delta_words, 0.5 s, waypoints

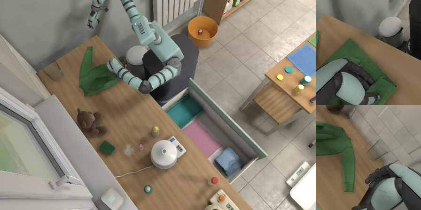R -492 1420 1232, 1 100 0, -70 1 -72, 51, tips 13 8 105, 18 70 106, 3 72 105. L -325 1608 892, 21 91 -35, 46 -41 -79, 17, tips 13 -25 104, 18 -54 105, 3 -54 105. Base. Camera 1883, -1 93 38, 100 1 0

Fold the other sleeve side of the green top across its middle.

R left 50 down 31 near 42 ccw 16 tipleft 1 close 15t500507500i500494500m500492500 L left 4 up 10 away 8 tipaway 2 tipleft 1 open 6t500504500i500497500m500497500 B500500500
